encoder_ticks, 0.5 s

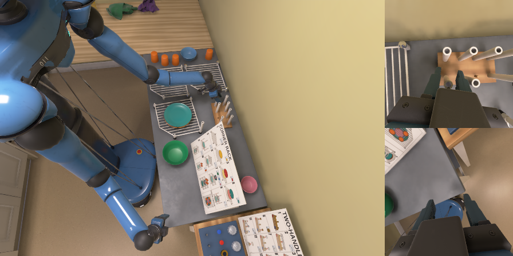R joints 44 3 91 23 -93 -38, 410 -417 901, 27 27 -92, -4 -96 -29, 64. L joints 15 25 58 9 -55 -19, 674 345 902, 50 0 -87, 0 -100 0, 35. Torso joints 818. Base. Camera 467 -425 1997, 4 44 -90, 100 6 7
2551,2083,3083,2304,985,1616,64,2219,2336,2707,2153,1427,1837,35,818,0,0,2048

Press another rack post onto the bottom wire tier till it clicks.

2551,2083,3082,2305,985,1616,64,2218,2379,2533,2173,1557,1808,35,818,0,0,2048
